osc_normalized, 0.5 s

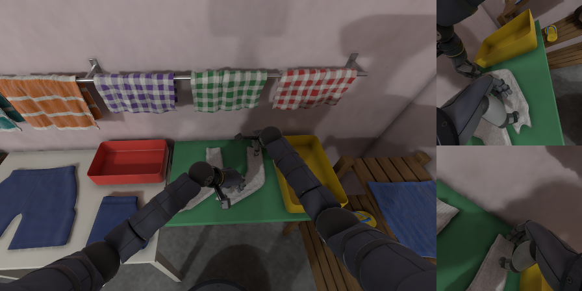R 669 -160 860, 0 0 -100, 100 -4 0, 44, tips 15 18 125, 21 77 126, 4 77 125, -12 78 122, -28 79 109. L 464 -51 861, 0 0 -100, -51 86 0, 42, tips 15 -19 124, 21 -76 125, 4 -76 125, -12 -78 122, -27 -79 109. Base. Head 0 50. Camera 127 0 1534, 64 0 -77, 0 -100 0

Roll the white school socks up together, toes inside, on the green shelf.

[0.001, 0.000, -0.013, 0.000, 0.000, 0.000, 0.08, 0.000, 0.000, 0.000, 0.000, 0.000, 0.000, 0.000, 0.000, 0.000, 0.000, 0.000, 0.000, 0.000, 0.000, 0.000, 0.000, 0.000, -0.019, 0.000, 0.000, 0.000, 0.07, 0.000, -0.003, -0.002, 0.000, -0.004, -0.001, 0.000, 0.000, 0.000, 0.000, 0.000, 0.000, 0.000, 0.000, 0.000, 0.000, 0.000, 0.000, 0.000, 0.000]
